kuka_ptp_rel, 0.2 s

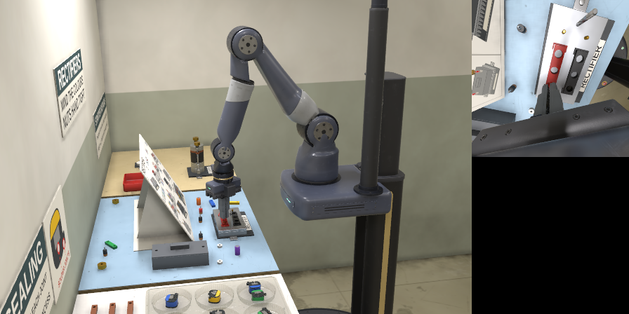R joints -2 45 117 0 18 63, 375 14 63, 1 0 -100, -87 -49 -1, 2. Torso joints 581. Base. Camera 562 1568 771, -14 -94 -31, -99 15 -2

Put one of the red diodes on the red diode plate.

PTP_REL {A1 0.03, A2 0.83, A3 -0.04, A4 0.17, A5 -0.96, A6 -0.20}
GRIP(0.3)
